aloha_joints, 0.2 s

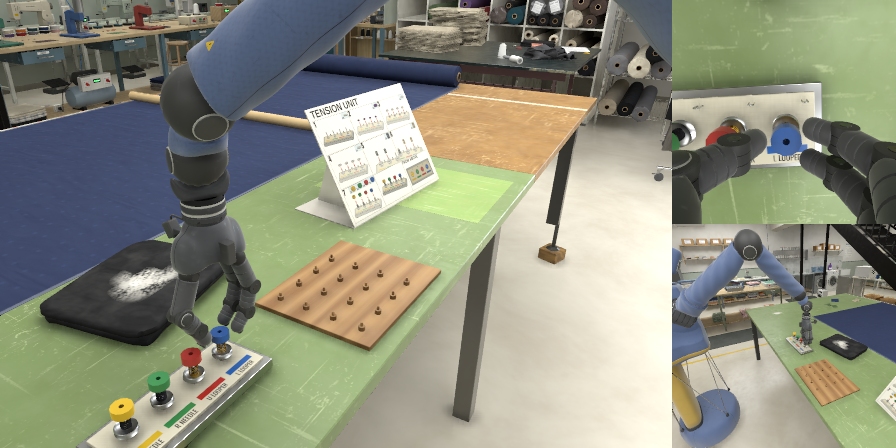R joints -39 144 6 99 -38 32 -115, 758 -552 936, 0 0 -100, -31 -95 0, 30, tips 0 -27 177, 15 25 178, -15 25 178. Torso joints 617. Base. Camera 358 16 1422, 31 -85 -43, -94 -35 0
[-0.686, 2.513, 0.098, 1.721, -0.659, 0.556, -1.999, 0.19, 0.000, -0.027, 0.177, 0.015, 0.025, 0.178, -0.015, 0.025, 0.178, 0.617, 0.000, 0.000, 0.000]

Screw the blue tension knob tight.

[-0.678, 2.560, 0.031, 1.729, -0.569, 0.573, -2.405, 0.15, 0.000, -0.020, 0.175, 0.015, 0.021, 0.177, -0.015, 0.021, 0.177, 0.617, 0.000, 0.000, 0.000]
